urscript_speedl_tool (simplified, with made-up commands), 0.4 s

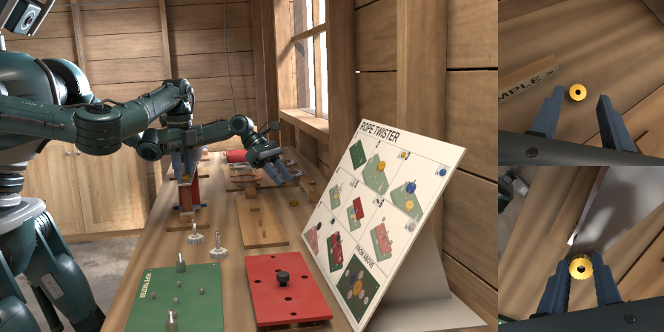R -183 243 1145, 0 100 0, 66 0 75, 25. L 81 307 1281, 54 72 -43, -62 0 -79, 38. Base. Camera 381, -1 20 98, 100 6 0

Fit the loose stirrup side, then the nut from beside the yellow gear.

right: speedl(in_tool([-0.001, -0.001, 0.000, -0.01, 0.00, 1.10]), a=5)
right: rq_move(255)
left: speedl(in_tool([0.000, 0.000, 0.000, 0.00, 0.00, 0.00]), a=5)
left: rq_move(167)
set_base([0.000, 0.000, 0.000])
